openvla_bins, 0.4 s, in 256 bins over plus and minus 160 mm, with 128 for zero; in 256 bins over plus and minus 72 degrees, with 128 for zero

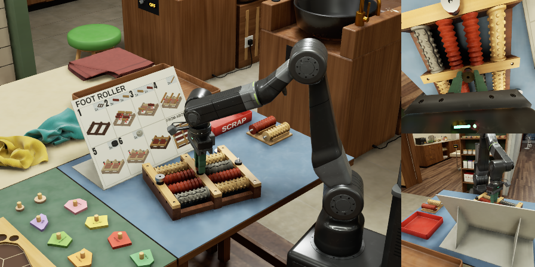R -2 104 2057, 1 88 48, -31 -46 83, 27. Base. Camera 1168, -1 -88 -48

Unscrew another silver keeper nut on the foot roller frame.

128 128 128 127 53 86 40 128 128 128
